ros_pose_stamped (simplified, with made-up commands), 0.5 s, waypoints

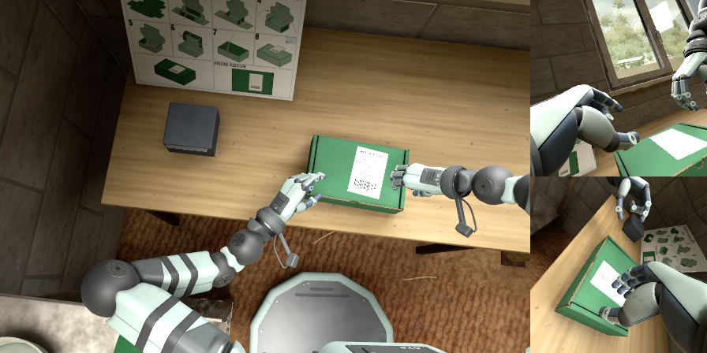R 439 -93 141, 1 0 -100, 37 93 0, 33, tips 12 17 104, 18 62 105, 3 62 105, -10 63 102. L 433 103 172, 40 -77 -50, -69 10 -71, 25, tips 13 -13 104, 13 -65 105, 6 -36 63, -8 -34 55. Base. Camera 252 225 1040, 22 -1 -97, 2 -100 1
right_pose: {position: {x: 0.4391, y: -0.0933, z: 0.1414}, orientation: {x: 0.189, y: 0.982, z: 0.000, w: 0.003}}
right_gripper: {position: 0.0328}
right_thumb: {thumb_x: 0.0123, thumb_y: 0.0167, thumb_z: 0.1044}
right_index: {index_x: 0.0178, index_y: 0.0619, index_z: 0.1053}
right_middle: {middle_x: 0.0031, middle_y: 0.0623, middle_z: 0.1054}
right_ring: {ring_x: -0.0102, ring_y: 0.0626, ring_z: 0.1020}
left_pose: {position: {x: 0.4330, y: 0.1025, z: 0.1716}, orientation: {x: 0.449, y: -0.741, z: 0.499, w: 0.030}}
left_gripper: {position: 0.0250}
left_thumb: {thumb_x: 0.0126, thumb_y: -0.0133, thumb_z: 0.1041}
left_index: {index_x: 0.0127, index_y: -0.0655, index_z: 0.1051}
left_middle: {middle_x: 0.0057, middle_y: -0.0364, middle_z: 0.0628}
left_ring: {ring_x: -0.0083, ring_y: -0.0337, ring_z: 0.0554}
base: {forward: 0.0000, left: 0.0000, turn_left: 0.000}

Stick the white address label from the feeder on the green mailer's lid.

right_pose: {position: {x: 0.4337, y: -0.1351, z: 0.1545}, orientation: {x: 0.189, y: 0.982, z: -0.001, w: 0.003}}
right_gripper: {position: 0.0396}
right_thumb: {thumb_x: 0.0123, thumb_y: 0.0133, thumb_z: 0.1044}
right_index: {index_x: 0.0178, index_y: 0.0652, index_z: 0.1053}
right_middle: {middle_x: 0.0032, middle_y: 0.0654, middle_z: 0.1054}
right_ring: {ring_x: -0.0102, ring_y: 0.0659, ring_z: 0.1020}
left_pose: {position: {x: 0.4326, y: 0.1023, z: 0.1717}, orientation: {x: 0.449, y: -0.741, z: 0.499, w: 0.030}}
left_gripper: {position: 0.0249}
left_thumb: {thumb_x: 0.0127, thumb_y: -0.0131, thumb_z: 0.1041}
left_index: {index_x: 0.0127, index_y: -0.0656, index_z: 0.1051}
left_middle: {middle_x: 0.0057, middle_y: -0.0363, middle_z: 0.0627}
left_ring: {ring_x: -0.0083, ring_y: -0.0338, ring_z: 0.0549}
